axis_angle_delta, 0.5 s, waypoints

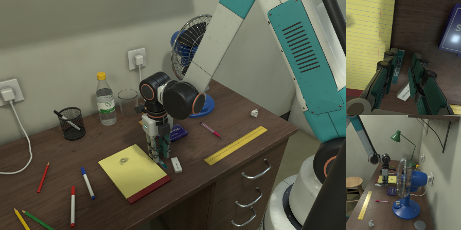R 505 146 27, 0 -1 -100, -1 -100 1, 28. Camera -67 495 651, 67 -47 -57, -58 -82 0

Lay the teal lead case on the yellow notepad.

position: 0.0 -0.3 -0.7
